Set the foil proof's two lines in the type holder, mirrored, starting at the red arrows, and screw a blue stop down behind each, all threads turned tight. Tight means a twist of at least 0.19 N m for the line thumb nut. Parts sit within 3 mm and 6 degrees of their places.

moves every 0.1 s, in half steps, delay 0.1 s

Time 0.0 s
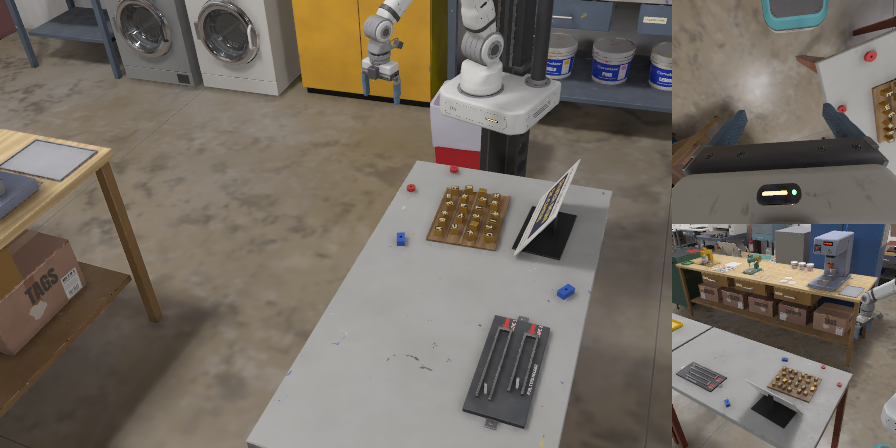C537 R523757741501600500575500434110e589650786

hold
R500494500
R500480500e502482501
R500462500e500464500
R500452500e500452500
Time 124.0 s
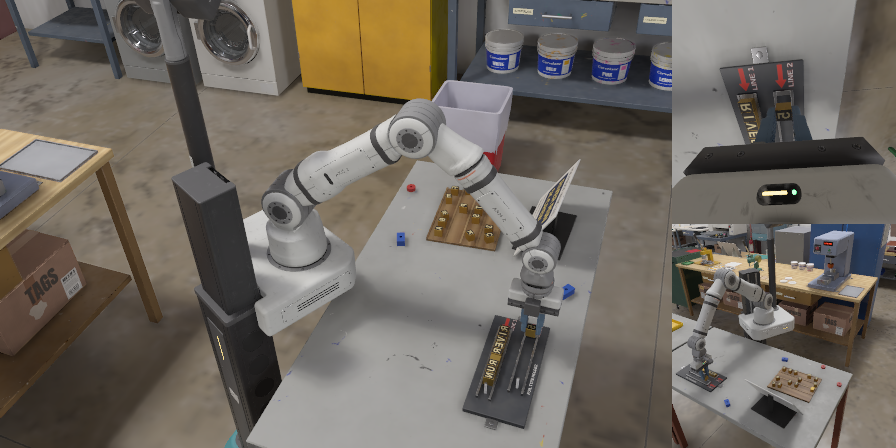C537 R592799520499600500591501458021e532674548

R500508500
hold
hold
hold
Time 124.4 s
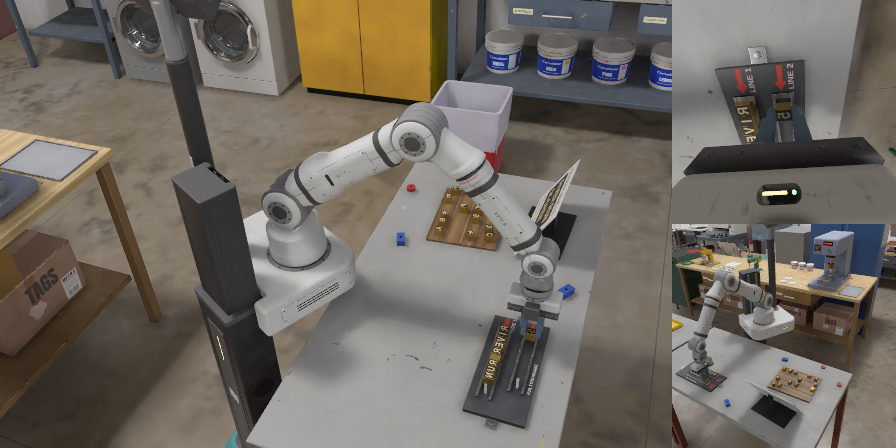C537 R593801520499600500591501458021e533676548

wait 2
R499502502
R499506502
R499514502
R500518500
R500516500
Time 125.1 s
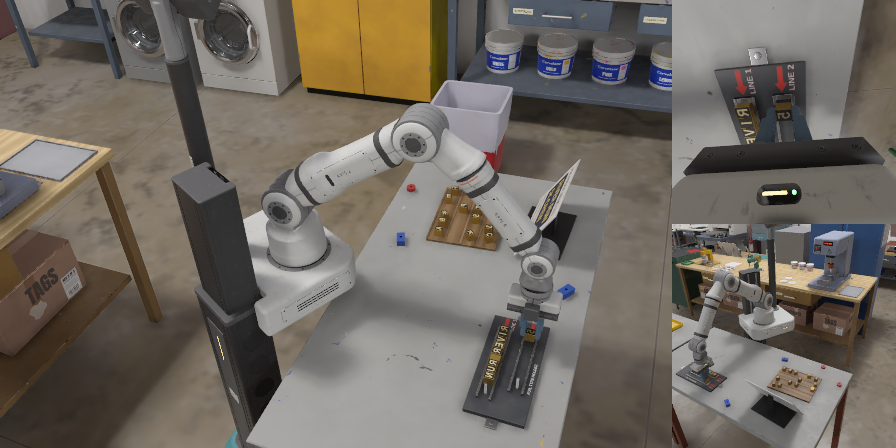C537 R592803521499600500591501458021e534676547

R501512503
R501506504
R501504504
hold
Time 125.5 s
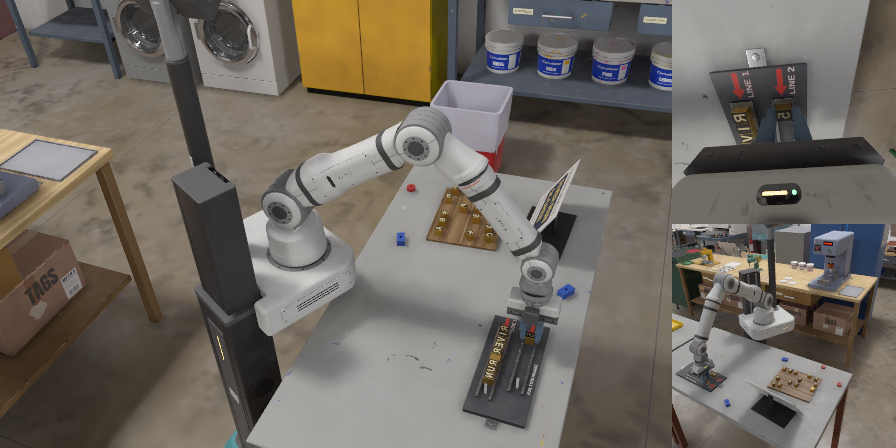C537 R593805521499600500591500458021e535678547

R500502500
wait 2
R500502500500500500510
R500502500500500500506
hold
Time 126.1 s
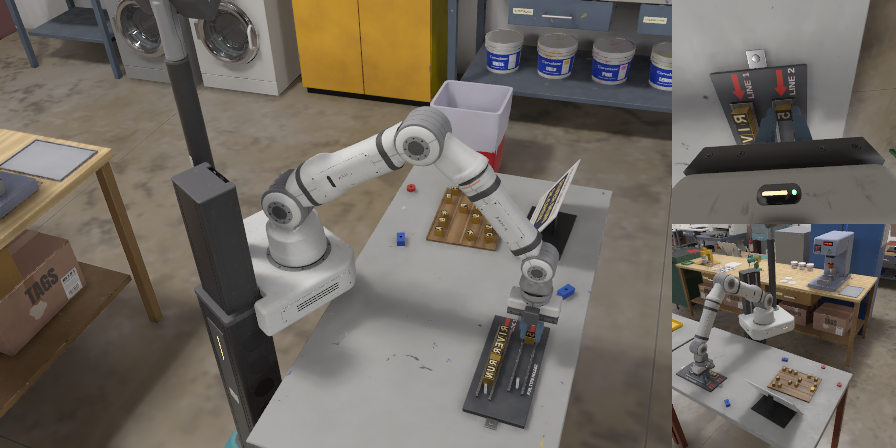C537 R593805521499600500591501458021e535678547

hold
R498496499
R498490499
R499472504501498498500
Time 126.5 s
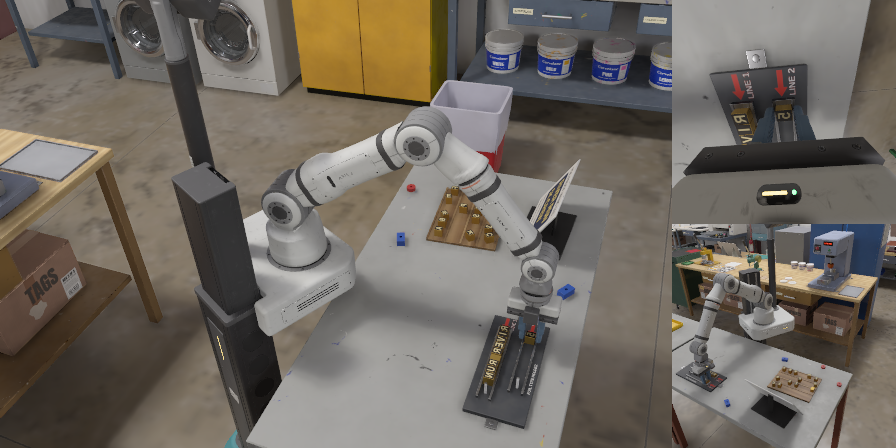C537 R593805521499600500591501458027e535678547

R498452512500494500500
R493440534500478500500
R488442561500458500500
R482456593500438500500
